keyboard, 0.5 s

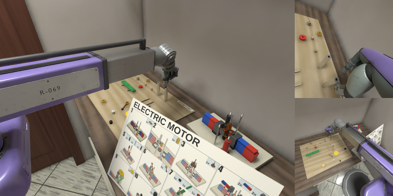R 88 458 801, 0 100 0, 29 0 96, 12, tips 15 25 122, 15 69 122, 6 36 87, -9 32 78, -19 32 70. Base. Camera 584, -2 57 82, 100 3 0

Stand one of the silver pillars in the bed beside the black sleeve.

> f28 w2 j1 x6 thumb 0 5 1 index 0 -2 1
